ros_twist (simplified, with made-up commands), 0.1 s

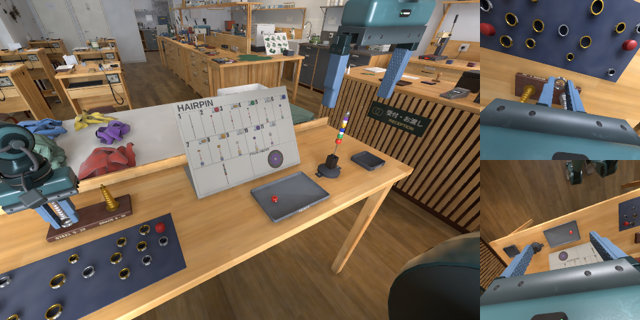R 348 -332 371, 0 0 -100, 0 100 0, 110. L 527 236 98, 0 1 -100, -15 99 1, 22. Base. Camera 111 -31 476, 76 -29 -59, -36 -93 0

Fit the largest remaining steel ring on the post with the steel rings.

right_twist: {linear: {x: 0.000, y: 0.000, z: 0.000}, angular: {x: 0.00, y: 0.00, z: 0.00}}
right_gripper: {position: 0.110}
left_twist: {linear: {x: 0.153, y: 0.100, z: 0.087}, angular: {x: 0.00, y: 0.00, z: 0.00}}
left_gripper: {position: 0.014}
cmd_vel: {linear: {x: 0.000, y: 0.000}, angular: {z: 0.00}}
